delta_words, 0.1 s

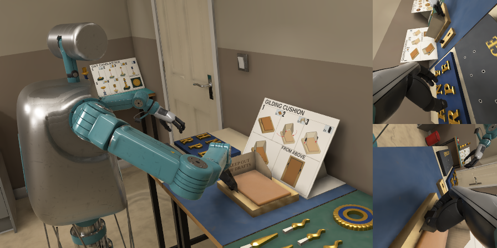R 88 671 1215, 45 88 15, -41 5 91, 8, tips 16 29 124, 16 61 125, 7 45 63. L -119 584 1639, 28 86 42, -86 4 50, 50, tips 15 -14 125, 21 -79 126, 4 -79 126. Base. Camera 1519, -4 32 95, 99 11 0

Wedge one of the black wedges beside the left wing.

R right 1 down 1 close 8t501509498i501491497m500500500 L right 0 open 1t500500500m500501500
